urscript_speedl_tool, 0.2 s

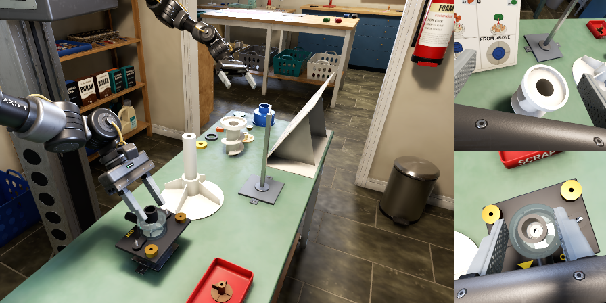R -162 468 537, 53 80 -30, -50 0 -87, 50. L 62 371 1140, 42 41 -81, -84 -17 -52, 110. Base. Camera 1356, 1 51 86, 100 -2 0

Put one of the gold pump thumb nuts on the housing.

speedl(in_tool([0.041, -0.006, -0.058, -0.05, -0.25, 0.19]), a=5) # right
rq_move(143) # right
speedl(in_tool([0.000, 0.000, 0.000, 0.00, 0.00, 0.00]), a=5) # left
rq_move(0) # left
set_base([0.000, 0.000, 0.00])
